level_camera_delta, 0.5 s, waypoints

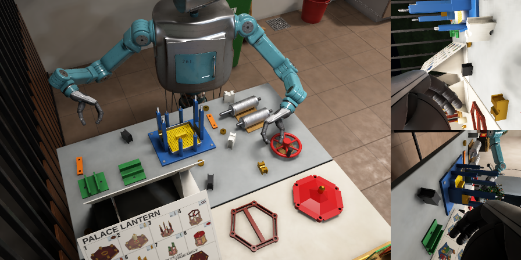R -454 1102 980, 12 64 -76, 99 1 16, 42, tips 15 19 124, 21 75 125, 4 75 126. L 325 1132 895, 4 60 -80, 97 15 16, 41, tips 15 -19 124, 21 -75 126, 4 -75 125. Base. Camera 1246, 0 76 65, 100 0 0

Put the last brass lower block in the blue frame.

R500500500500500500499t500500500m500500500 L462541430506477484501t500500500i500500500m500500500 B500500500
